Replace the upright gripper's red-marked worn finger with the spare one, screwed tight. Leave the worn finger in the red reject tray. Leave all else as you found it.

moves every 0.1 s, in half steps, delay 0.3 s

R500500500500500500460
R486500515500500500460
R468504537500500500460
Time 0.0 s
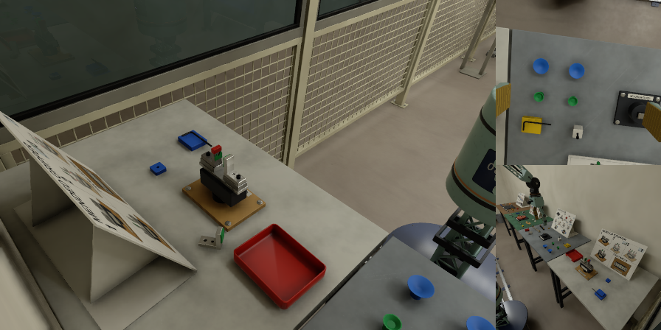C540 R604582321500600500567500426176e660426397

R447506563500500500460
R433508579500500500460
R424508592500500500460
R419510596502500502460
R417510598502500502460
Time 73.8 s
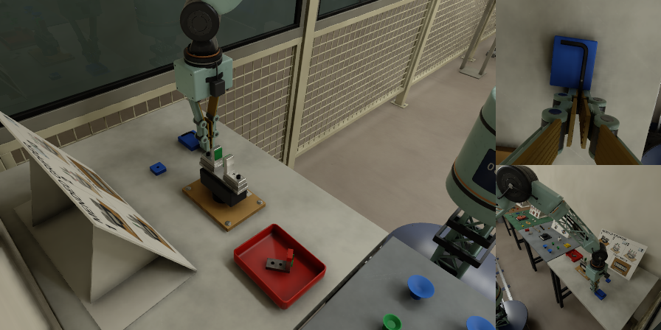C540 R479651455500600500574500567004e564485454

R495446493507544525500
R491450491503542526500
R491454491499540528500
R487458489493536527500
R487458489489534529500
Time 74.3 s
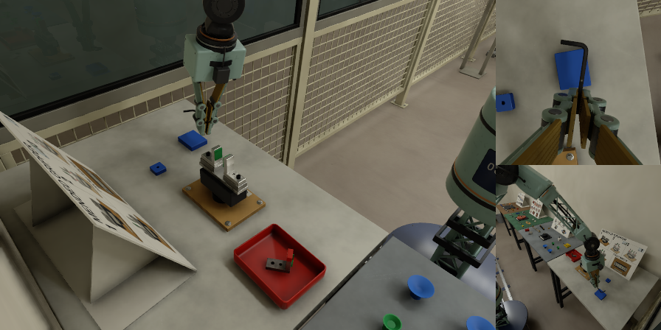C540 R477637454485599508590511543004e575471450

R485458486485526529500
R482458482481514530500
R478460478481504530500
R478464478481496528500
R479470474483494528500
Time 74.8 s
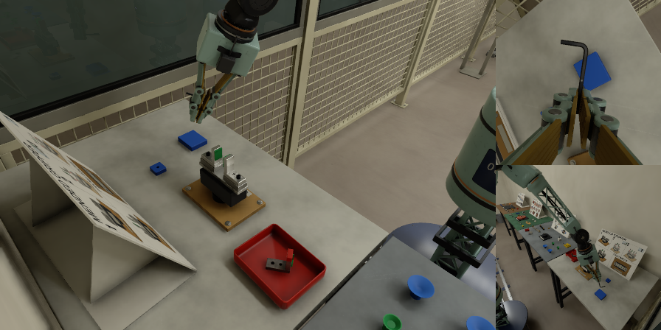C540 R474624451460591508592539509004e585459448

R479474474483494528500
R477480471475500527500
R477484471463508524500
R479490474454516517500
R480494476449520511500
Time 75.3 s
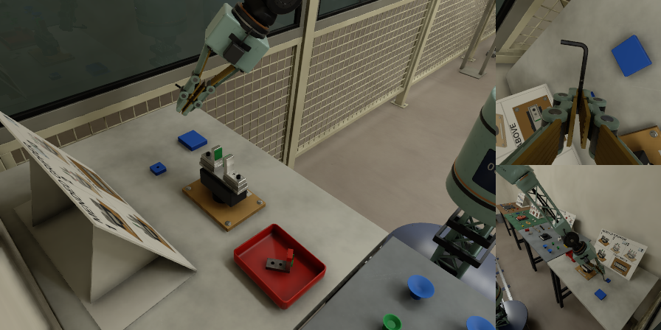C540 R467615444438578494578562502004e590454451

R484496480445520506500
R486496482443518502500
R484500482442516500500
R484500480440514496500
R484500482439512491500
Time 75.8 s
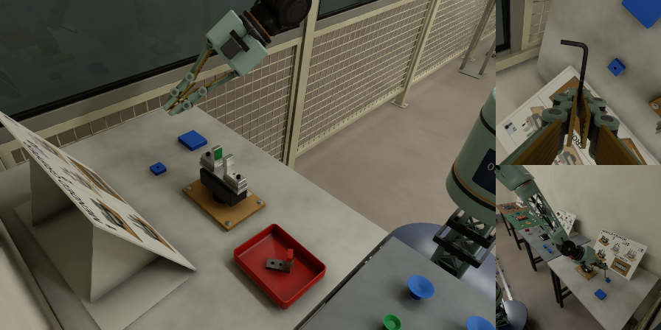C540 R462612437427564475568562460004e587457456

R486504482437510487500
R488506483435508485500
R490506483433504483500
R490506485434502479500
R490508485434498475500
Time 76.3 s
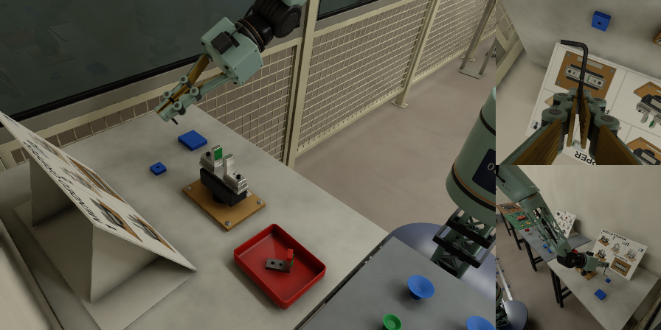C540 R459612431427551454563523426004e580465464

R492508483437496471500
R494510485437494469500
R495510487439490465500
R497512490442486464500
R499512488446482462500
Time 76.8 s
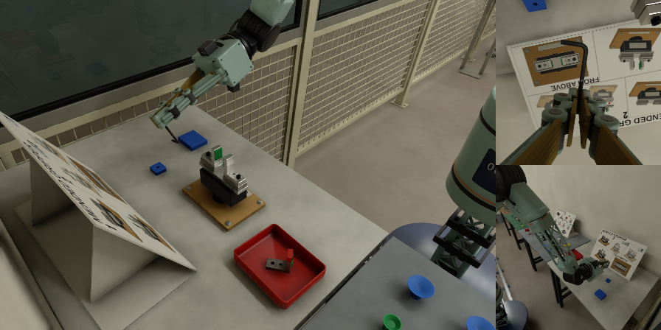C540 R457613426437534431559463428004e569480474

R501512490452480461500
R503510492458480461500
R505510494466480464500
R505510492472478465500
R507510493476478465500
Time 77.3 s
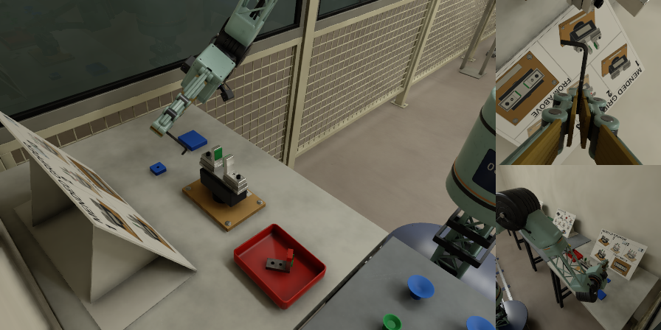C540 R457616422458517411542416464004e558501483

R507510495479478468500
R509508495483478468500
R515510496485478472500
R525514495484482478500
R523512496487488487500
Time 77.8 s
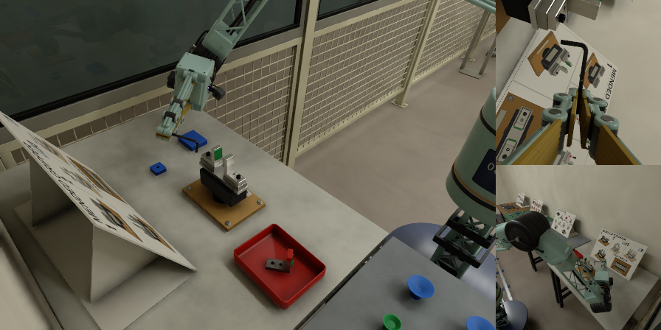C540 R460618420482507402514402490004e551520486

R512506497
R502502500498498498500
hold
R498500500
R500502498
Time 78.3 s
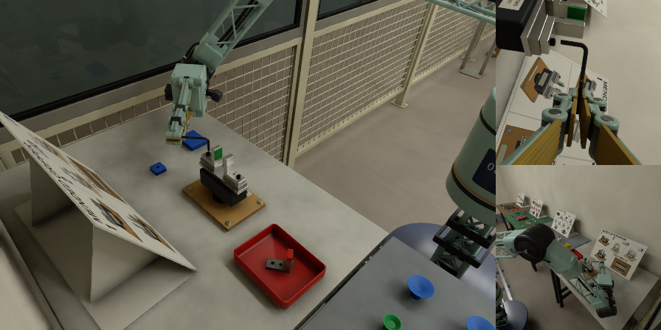C540 R464620419494500400501400500004e547532486

R498506498
R496510498
R498508500
R500506500
R500504500
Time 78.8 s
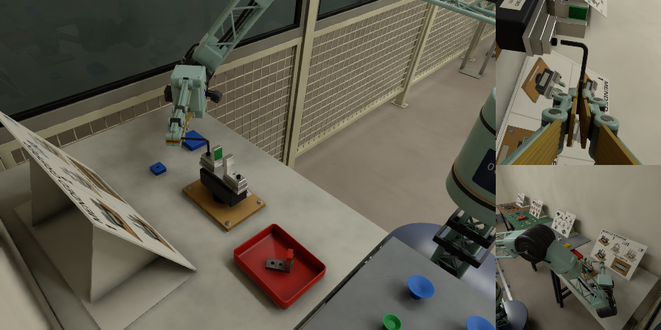C540 R464621419494500400500400500004e547533486

R498504500
hold
R500502500
hold
hold
